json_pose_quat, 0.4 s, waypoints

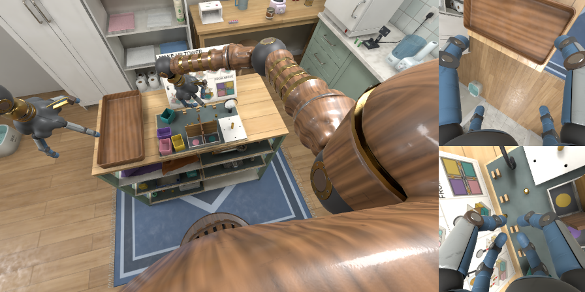R 748 -200 980, 4 -43 -90, -21 88 -43, 35, tips 0 -27 179, 27 0 178, 0 28 179, -27 0 179. L 665 353 1161, 40 3 -91, -52 -82 -26, 195, tips 0 110 179, 110 0 179, 0 -110 179, -110 0 179. Camera 64 -24 1729, 44 -19 -88, -40 -91 0
{"right": {"position": [0.748, -0.200, 0.980], "rotation": [0.006, 0.109, -0.969, 0.220], "gripper": 0.035, "thumb": [0.000, -0.027, 0.179], "index": [0.027, 0.000, 0.178], "middle": [0.000, 0.028, 0.179], "ring": [-0.027, 0.000, 0.179]}, "left": {"position": [0.665, 0.353, 1.161], "rotation": [0.077, -0.933, 0.294, -0.193], "gripper": 0.195, "thumb": [0.000, 0.110, 0.179], "index": [0.110, 0.000, 0.179], "middle": [0.000, -0.110, 0.179], "ring": [-0.110, 0.000, 0.179]}}

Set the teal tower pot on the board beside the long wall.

{"right": {"position": [0.729, -0.170, 0.981], "rotation": [0.006, -0.087, -0.987, 0.135], "thumb": [0.000, -0.028, 0.178], "index": [0.028, 0.000, 0.179], "middle": [0.000, 0.027, 0.178]}, "left": {"position": [0.664, 0.353, 1.161]}}
